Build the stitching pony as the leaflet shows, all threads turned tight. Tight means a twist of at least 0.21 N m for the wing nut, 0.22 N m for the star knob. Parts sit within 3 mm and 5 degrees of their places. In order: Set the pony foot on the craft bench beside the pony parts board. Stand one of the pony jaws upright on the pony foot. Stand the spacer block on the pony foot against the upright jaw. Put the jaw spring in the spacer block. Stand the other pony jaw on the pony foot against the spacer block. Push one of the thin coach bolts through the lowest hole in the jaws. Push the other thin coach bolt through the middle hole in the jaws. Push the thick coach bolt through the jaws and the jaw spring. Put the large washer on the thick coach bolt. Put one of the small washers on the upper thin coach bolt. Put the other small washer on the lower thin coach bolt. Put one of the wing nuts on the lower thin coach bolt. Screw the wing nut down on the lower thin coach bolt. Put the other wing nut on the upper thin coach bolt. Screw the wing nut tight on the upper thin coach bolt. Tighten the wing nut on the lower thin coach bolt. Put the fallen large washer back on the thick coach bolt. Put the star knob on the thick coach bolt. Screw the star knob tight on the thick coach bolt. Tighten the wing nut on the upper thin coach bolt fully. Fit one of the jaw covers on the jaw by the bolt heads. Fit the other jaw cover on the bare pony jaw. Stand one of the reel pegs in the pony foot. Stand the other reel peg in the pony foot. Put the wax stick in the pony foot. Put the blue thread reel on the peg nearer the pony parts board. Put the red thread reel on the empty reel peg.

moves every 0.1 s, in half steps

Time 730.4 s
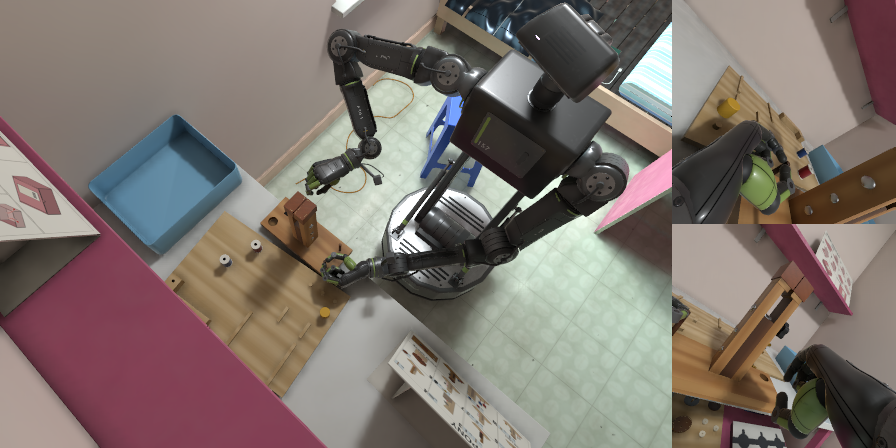C569 R485795390445577469433437461007t517531607i518563608m507544575r490541566l479539560e510734477 L493798336412496548548495588000t518465607i519446608m506456566r490458559l478460553e619784345

Lt500506500i499495499
Lt500506501i499491500m500500502r500501503l500500502
Lt500502499m500499504r500501504l501502504
L502498501m500500506r500501505l501502505
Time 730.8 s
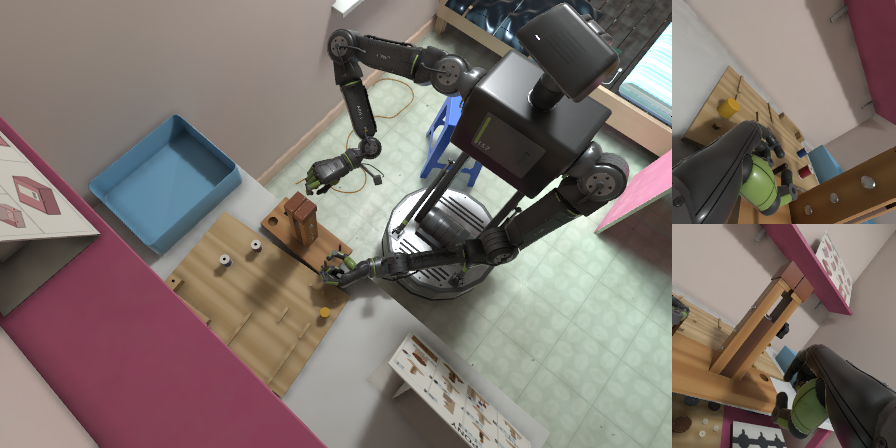C569 R485795390445577469433437461007t517531607i518563608m507544575r490541566l479539560e510734477 L493798336412496548548495588009t518470607i518437608m506456568r490459562l479461556e619784345

Lm500500506r500502503l500501505
Lm500501505r500501503l500500504
Lm500500502l499499504
Lm500500501l500499504
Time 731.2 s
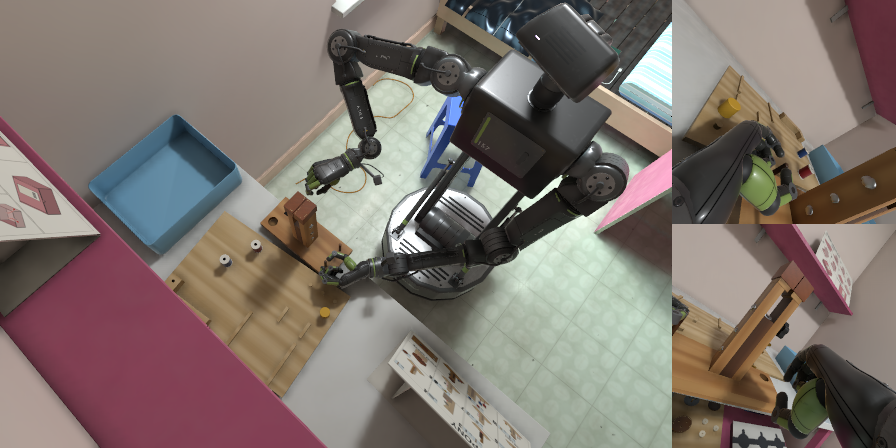C569 R485795390445577469433437461007t517531607i518563608m507544575r490541566l479539560e510734477 L493798336412496548548495588008t518469606i518436608m506456574r491460566l479462560e619784345

L501496503
Ll500499502
hold
Rt501497504i499504506
Rt500486514i497517515 Ll500499500
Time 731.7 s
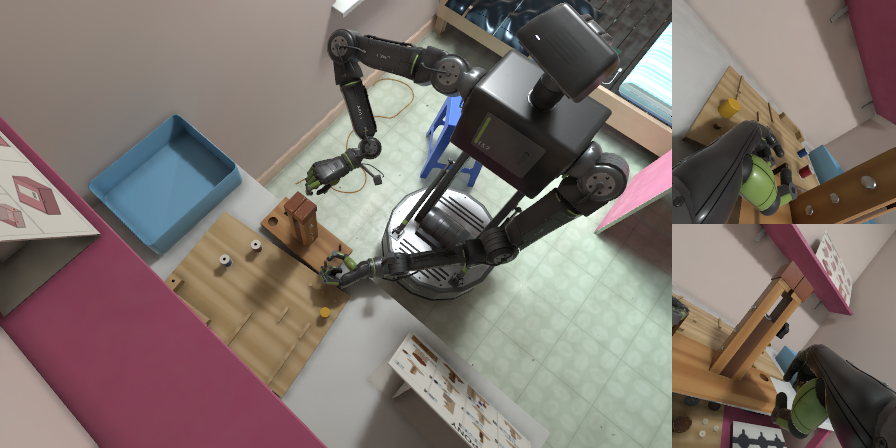C569 R485795390445577469433437461010t518530609i517566612m507544575r490541566l479539560e510734477 L493798336412496548548495588008t518469606i518436608m506456574r491460566l479461562e619784345

Rt501471517i496533516
Rt500466512i499536508 Ll500499499
Rt498471504i501524501
Rt497483499i501511498
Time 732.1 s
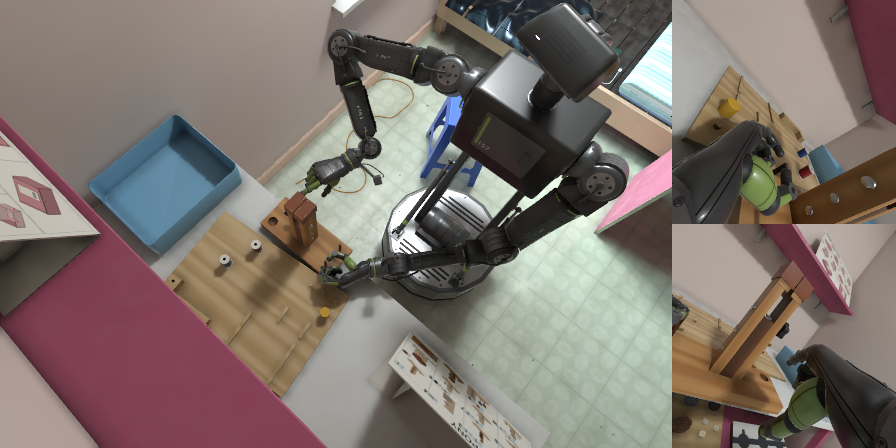C569 R485795390445577469433437461067t517492624i515604624m507544575r490541566l479539560e510734477 L493798336412496548548495588008t518469606i518436608m506456574r491460566l479460561e619784345

hold
Ll499501499
hold
hold
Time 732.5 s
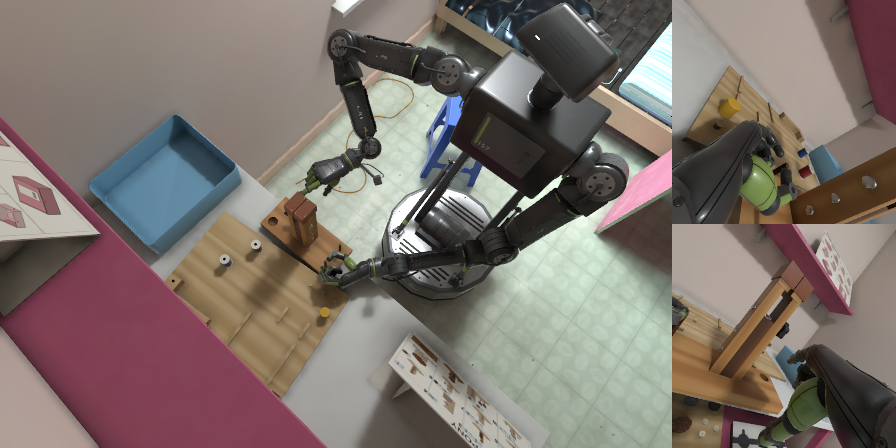C569 R485795390445577469433437461072t515488623i515606623m507544575r490541566l479539560e510734477 L493798336412496548548495588008t518469606i518436608m506456574r491460566l478460560e619784345

Ll500501499
Rt500515501i500483502 L507486499
Rt500517501i500482502 L519470495l501501499
Rt500515501i500484501 L532450488
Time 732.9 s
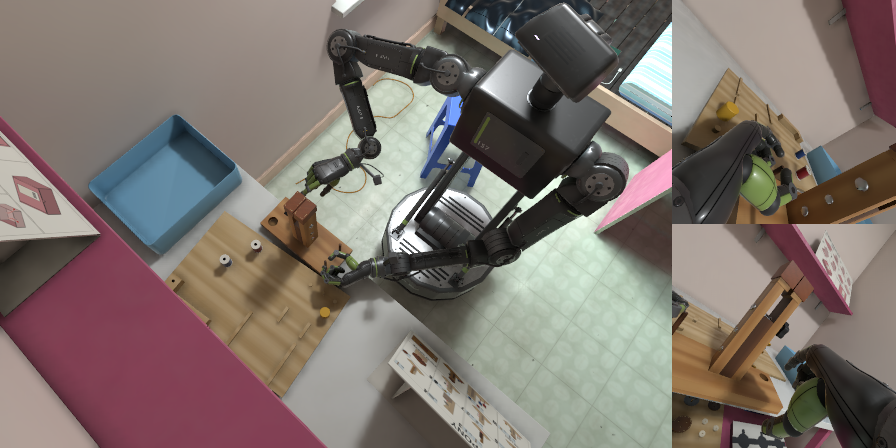C569 R485795390445577469433437461050t515502624i515590625m507544575r490541566l479539560e510734477 L495794335412496548548495588008t518469606i518436608m506456574r491460566l478461559e622785345

Rt500512500i500488500 L546426482498500499500
R511488497499500502500t500504500i500497500 L558420477493500496500
R528466495495500504500t500512500i501490500m500500499r500500499l500500499 L572432464482500490500l500499500
R544448486490500506500t500503500i500497500r500499500l500501500e495498488 L580442455473502483500
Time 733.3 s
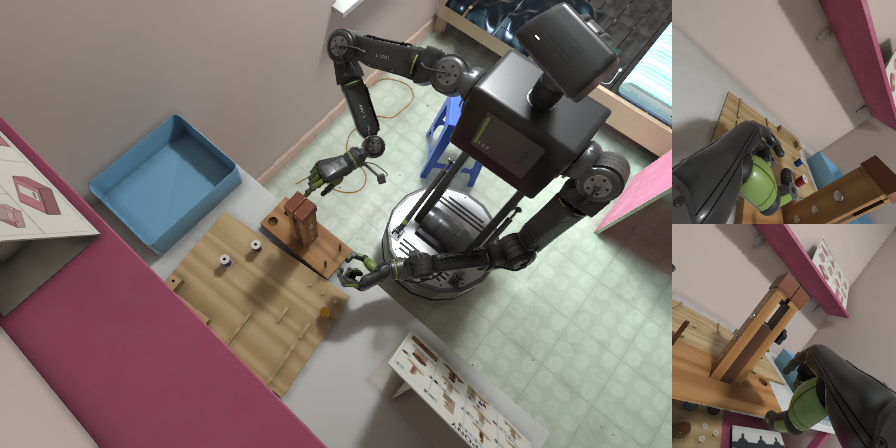C569 R489791389443576467434435463035t515512624i515580625m507544574r490541565l479539559e510734477 L508780328412506548548500588008t518469606i518436608m506456574r491460566l479461559e634790343

R558442473487502507500t500504500i500495500 L582448451469502481500
R565448453486506504500t500502500i500498500m499500500r500500501 L581450453469502481500
R565464436485508498500t500511499i501487499m500500499r500500499l500500499 L581452453469502481500e564474421
R561476422484510496500t500502500i500499500m500500501r500501500l500499500 L581452453469502478500
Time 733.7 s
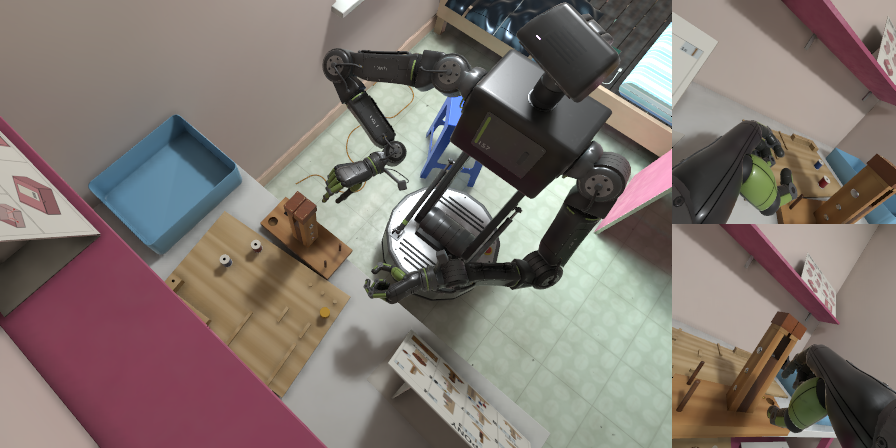C569 R502781377441571462434430473024t515519624i516572625m506544573r490540566l479540559e506741466 L526770318415530544550513586008t518469606i518436608m506456574r491460566l479461559e648788329

R557482417483512493500 L581454453469502478500
R550486413484512491500r500500501e503560378 L580454455469502481500
R541488409484514487500 L580452455469502481500
R525490404487516482500e527554394 L580452455469502478500
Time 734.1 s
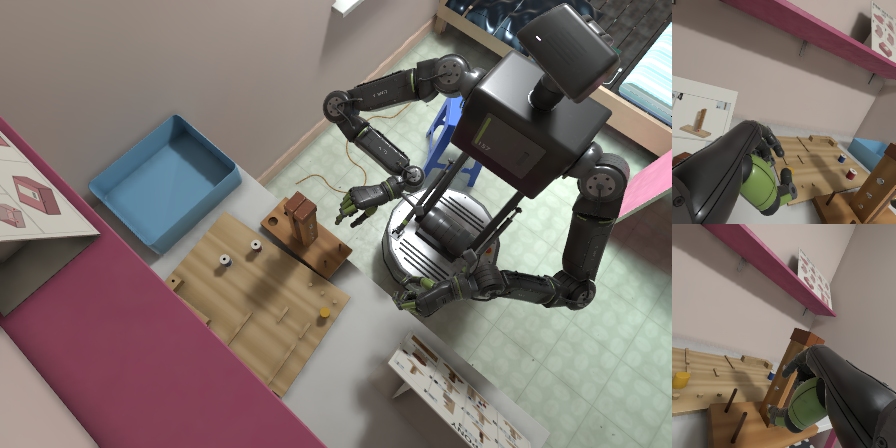C569 R511779357443571459426434488030t515516624i515577625m506544575r490540566l479539560e507754440 L543761307422552535553524581008t518469606i518436608m506456574r491460566l479461559e662778313

R509496405488516475500e534548409 L580452455469502478500
R497500407490518472500e531530414 L580454455469502478500
R489500407491518470500e529514415 L579454457470502479500
R486500410491516470500e528506420 L579454457470502479500
